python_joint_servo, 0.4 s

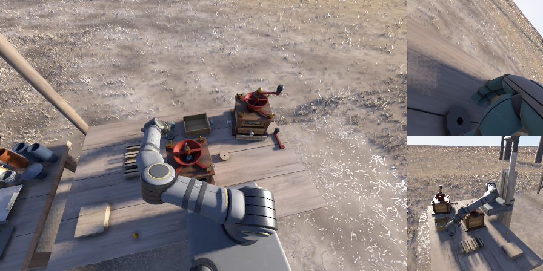R joints -71 81 -65 76 45 39 47, 563 231 816, 0 0 -100, 87 -49 0, 57, tips 13 5 105, 18 74 105, 3 74 105. Torso joints 562. Base. Head -11 54. Camera 11 146 1524, 57 -12 -81, -20 -98 0
arm.servo_j([-1.243, 1.410, -1.129, 1.327, 0.794, 0.673, 0.828])
arm.gripper.move(0.057)
arm.move_thumb(0.013, 0.005, 0.105)
arm.move_index(0.018, 0.074, 0.105)
arm.move_middle(0.003, 0.074, 0.105)
torso.move(0.562)
base.move(0.000, 0.000, 0.000)
head.move(-0.200, 0.948)

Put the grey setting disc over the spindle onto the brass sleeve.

arm.servo_j([-1.237, 1.453, -1.128, 1.305, 0.819, 0.671, 0.852])
arm.gripper.move(0.056)
arm.move_index(0.018, 0.072, 0.106)
arm.move_middle(0.003, 0.072, 0.105)
head.move(-0.200, 0.945)
